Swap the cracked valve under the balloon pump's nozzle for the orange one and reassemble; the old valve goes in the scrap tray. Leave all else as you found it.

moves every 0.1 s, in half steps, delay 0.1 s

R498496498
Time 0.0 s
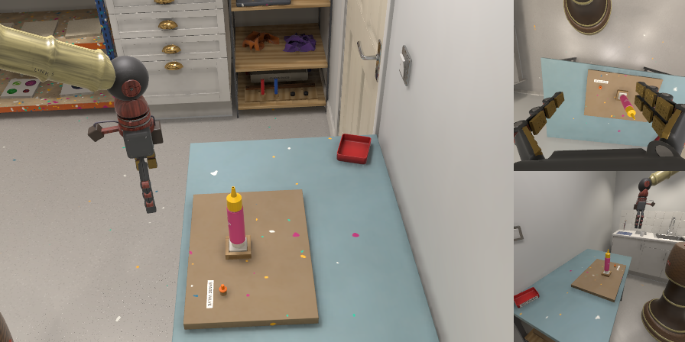C540 R440710487500600500479500598132e352597448

B500501499
B500505497
B500509494
B500514490
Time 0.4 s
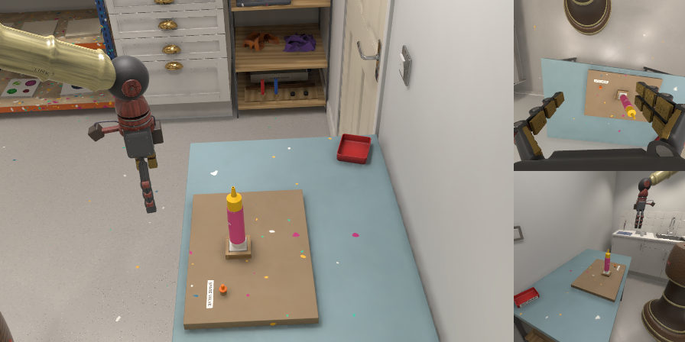C540 R441710487500600500479500598132e352597448

B499519487
R498498498 B499524484
B500528481
B500533477
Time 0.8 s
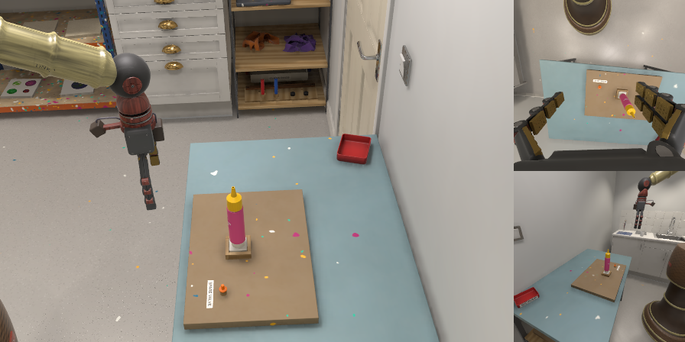C540 R441710490500600500483500599132e351597454

B500537474
B499541472
B500544470
B500548467
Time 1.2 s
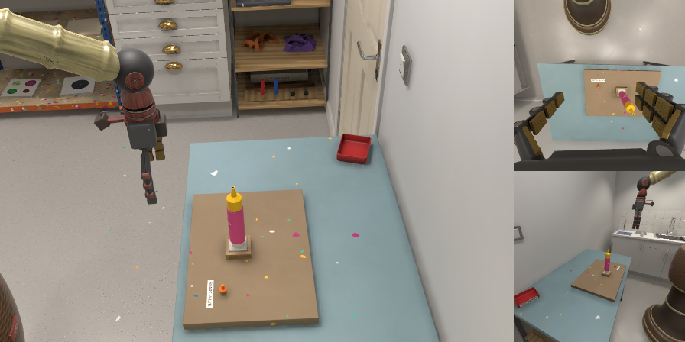C540 R442710496500600500492500600132e350597469

B500551465
B500554463
B500557461
B500560459
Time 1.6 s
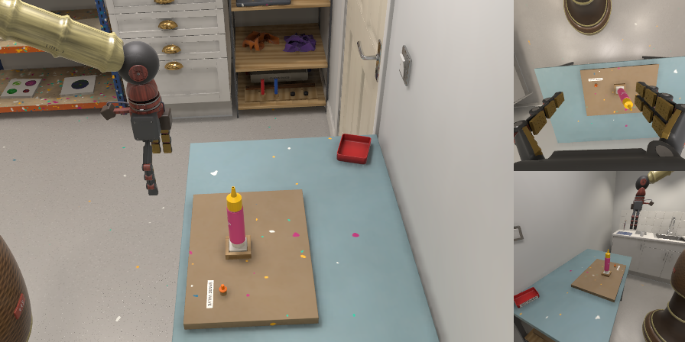C540 R444710502500600500503500600132e350597486

B500562458
B500563457
B500564456
B501565455
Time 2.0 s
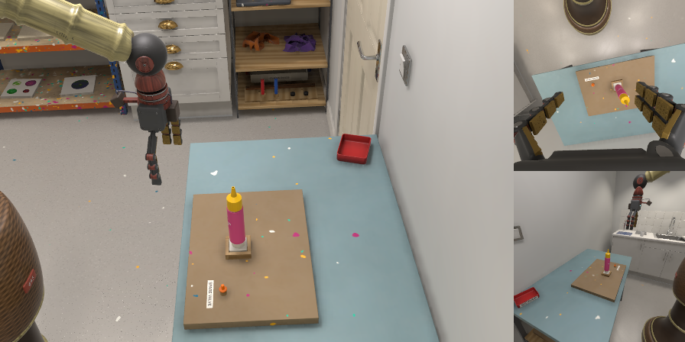C540 R447710511500600500515500599132e352597506

B501567454
B501567454
B500567454
B500566455
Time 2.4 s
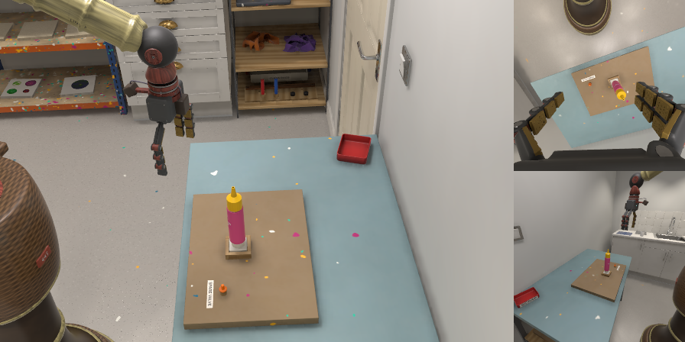C540 R452710518500600500528500596132e357597526

B501566455
R496496498 B501565456
B500563457
B500561458
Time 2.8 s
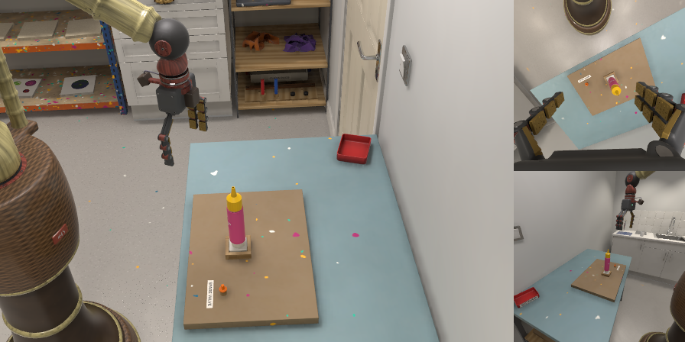C540 R457710524500600500539500592132e362597541

B501559459
B501557461
B500554463
B499552465
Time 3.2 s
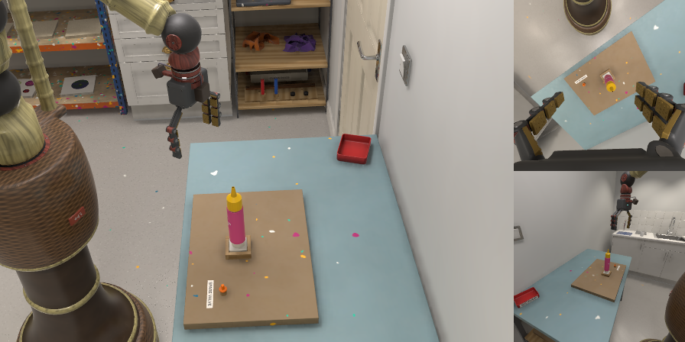C540 R463710530500600500550500587132e370597558

B500548467
B500545469
B500541472
B499537475
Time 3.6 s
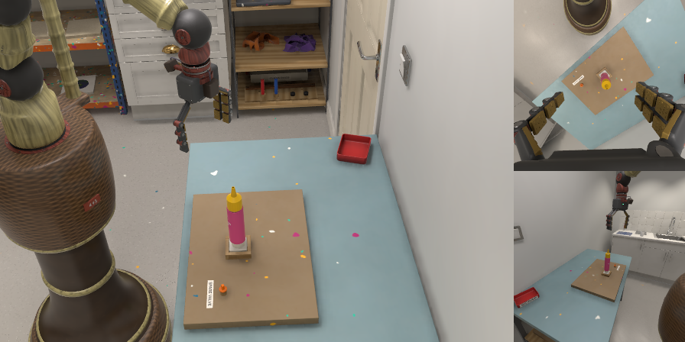C540 R468710534500600500558500582132e378597571

B500532478
B500528480
B500524483
B499519487
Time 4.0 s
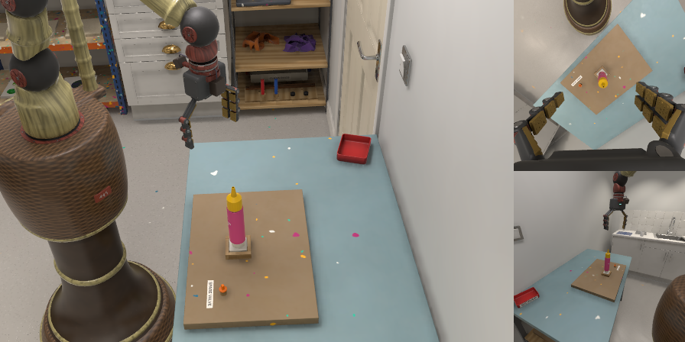C540 R471710536500600500563500578132e385597579

B499514491
B500509494
B500505496
hold
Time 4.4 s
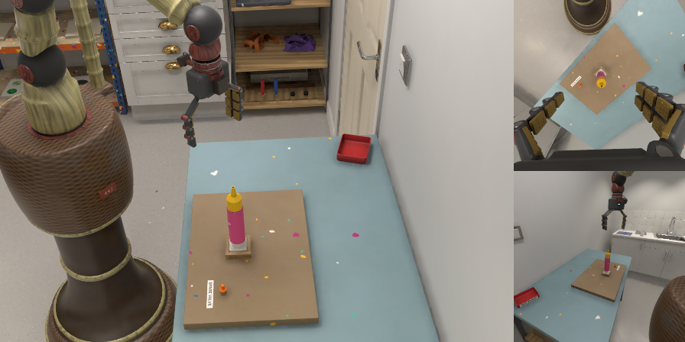C540 R473710537500600500565500576132e388597583

hold
hold
hold
R500500500500512500500
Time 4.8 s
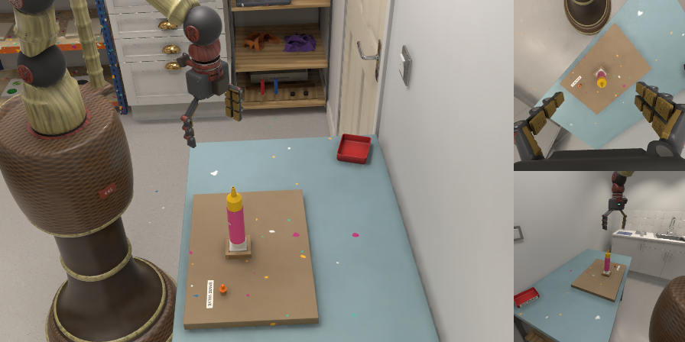C540 R473710537500600500565500576132e388597583

R502506496500526500500
R508514492500550500500
R512520490500574500460
R516528490500590500460
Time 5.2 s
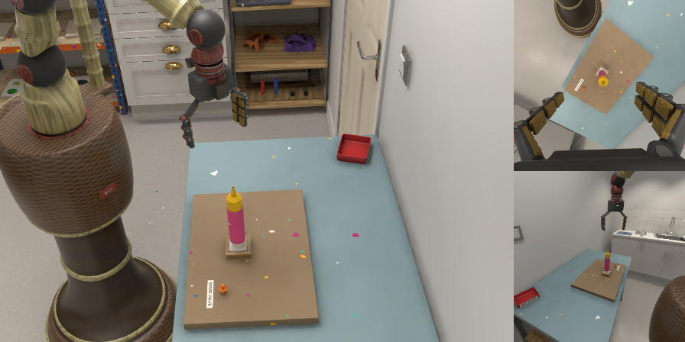C540 R474712536500600500582500557132e390598582

R518536488500598500460
R518544488498602498500
R516550488498602498460
R512550492498602498460
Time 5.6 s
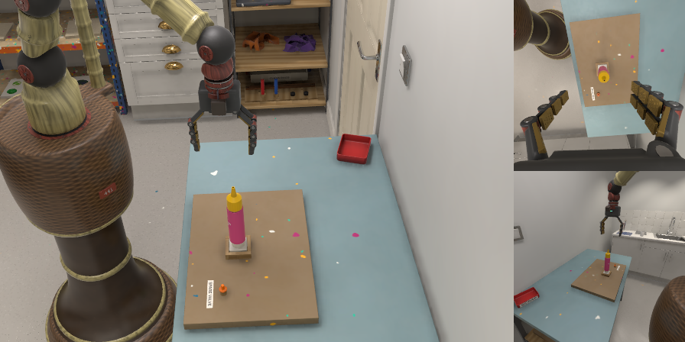C540 R479721534500600500599500488115e396602579

R510550492500602498460
R506548494500602498460
R502548496500602500462
R502542498498602500500
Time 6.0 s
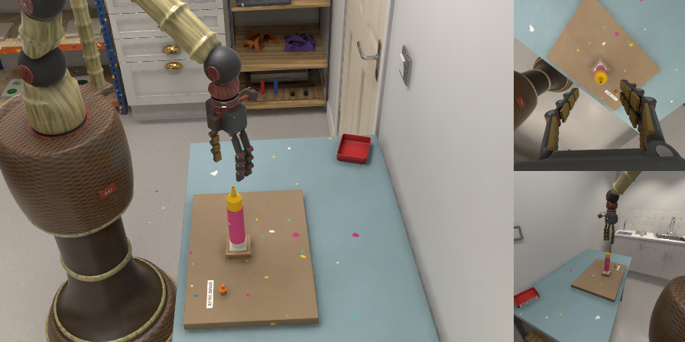C540 R482733532500600500558501418074e404608575

R500534500498600500500
R498526500498596498500
R496520500500586498500
R496512498500562500500
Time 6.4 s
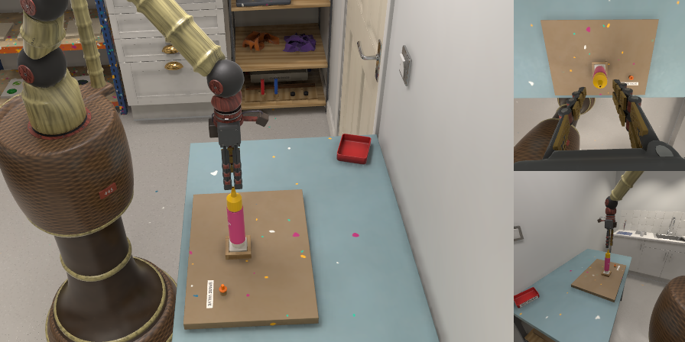C540 R482740532500600500500500400054e406610574

R498506498500538500500
R498500500498518500500
hold
hold
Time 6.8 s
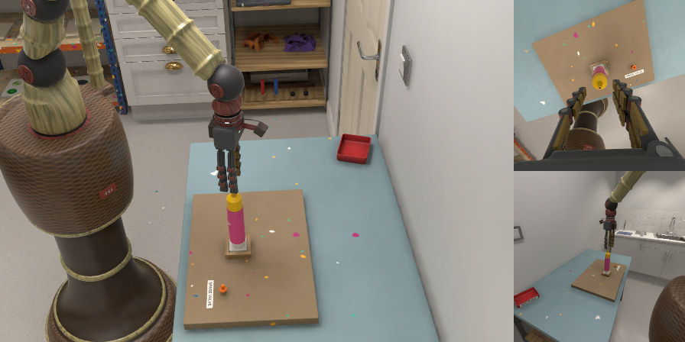C540 R482742532499600500475500403054e407611573

R496496500500500498500
hold
hold
hold
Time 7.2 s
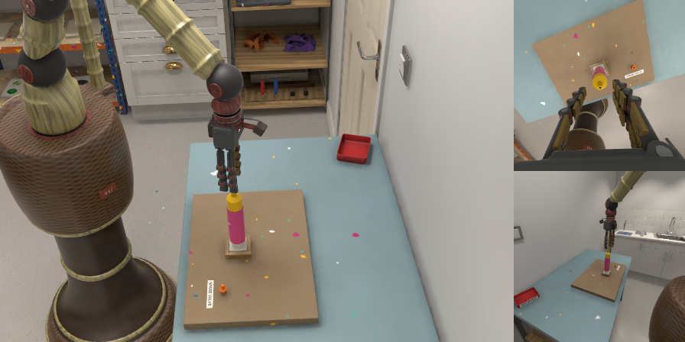C540 R482741532500600500474500403054e407611573

hold
R496496500
R494494500
hold
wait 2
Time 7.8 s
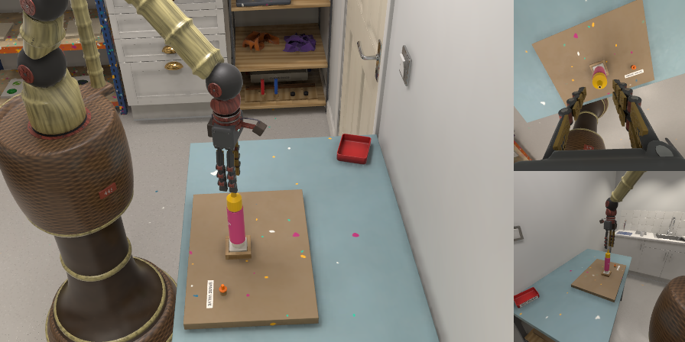C540 R482741532500600500475500403054e406610573

R498512500
R498530500
R496556500
R496570498
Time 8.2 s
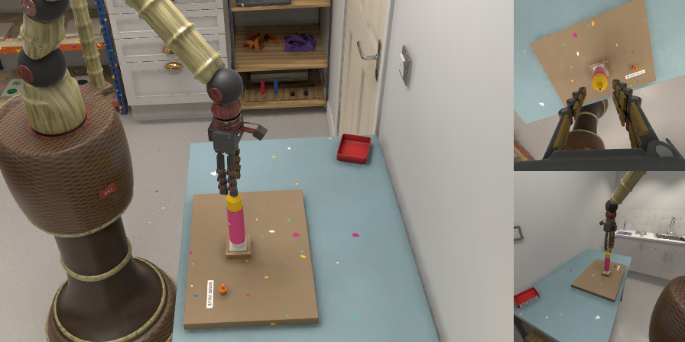C540 R482748532500600500475500403054e409613572

R496566498
R498548500500500500474
R496530502
R496518502
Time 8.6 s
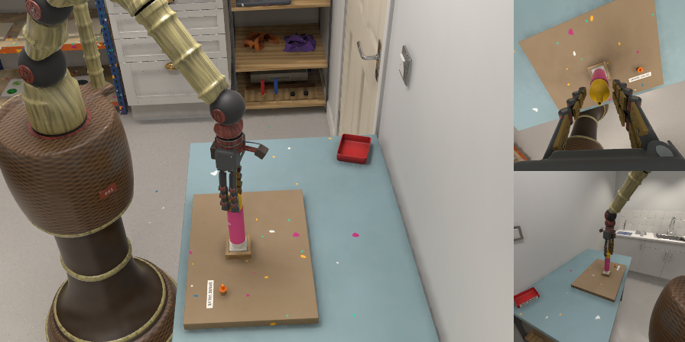C540 R482760532499600500475500403054e414619569

R496506500
hold
hold
hold
